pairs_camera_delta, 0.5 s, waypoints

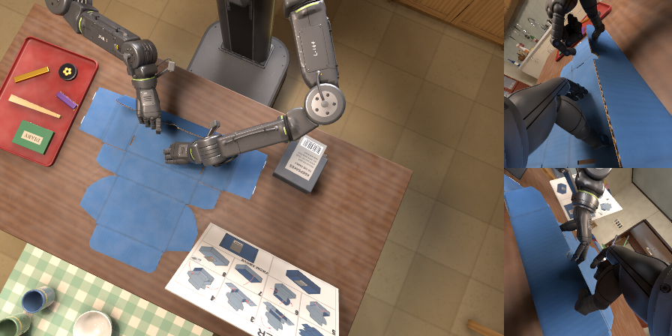R -274 -129 1007, -10 47 88, 22 87 -44, 27, tips 12 13 90, 13 67 91, 5 37 63, -8 34 55, -18 33 50. L -200 -46 1048, -3 14 99, 99 11 2, 81, tips 14 7 103, 18 -89 104, 3 -88 105, -11 -90 102, -24 -88 86. Base. Camera 1047, 1 -13 -99

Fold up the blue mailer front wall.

R: position x=+3 y=-12 z=+1 rotation rx=+2.2 ry=+0.7 rz=-1.0 grip=+3 thumb thumb_x=+0 thumb_y=-3 thumb_z=+0 index index_x=+0 index_y=+0 index_z=+0 ring ring_x=+0 ring_y=+0 ring_z=+0 little little_x=+0 little_y=-1 little_z=+0 | L: position x=+2 y=+0 z=+10 rotation rx=+0.4 ry=+1.5 rz=+0.0 grip=-1 thumb thumb_x=+0 thumb_y=-1 thumb_z=+0 index index_x=+0 index_y=+0 index_z=+0 middle middle_x=+2 middle_y=+6 middle_z=+2 little little_x=+0 little_y=+0 little_z=+0 | base forward=+0 left=+0 turn_left=+0.0
